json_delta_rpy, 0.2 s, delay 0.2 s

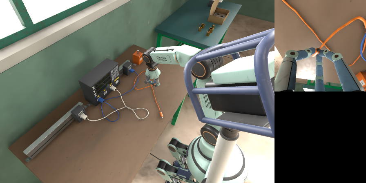R 423 -172 61, -8 -16 -98, 89 -45 0, 6, tips 0 -23 144, 4 0 144, -6 0 145. Base. Camera 92 557 885, 35 -55 -76, -84 -55 1

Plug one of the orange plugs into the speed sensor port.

{"arm": {"position": {"x": 7.8, "y": -12.0, "z": -0.5}, "rotation": {"roll": -0.3, "pitch": 0.4, "yaw": 8.3}, "grip": 0.15}}
